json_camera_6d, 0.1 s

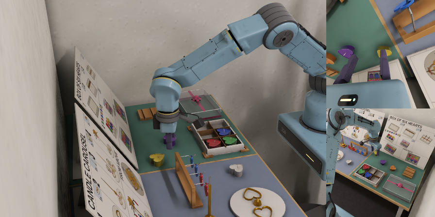R 19 106 1270, 5 88 47, -12 47 -87, 56. Camera 745, -4 -89 -46
{"arm": {"position": [0.019, 0.106, 1.270], "rotation": [0.992, 0.014, -0.129, -0.121, 0.469, -0.875], "gripper": 0.056}}

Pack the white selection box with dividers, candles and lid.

{"arm": {"position": [-0.014, 0.126, 1.255], "rotation": [0.996, -0.003, -0.086, -0.074, 0.462, -0.884], "gripper": 0.056}}
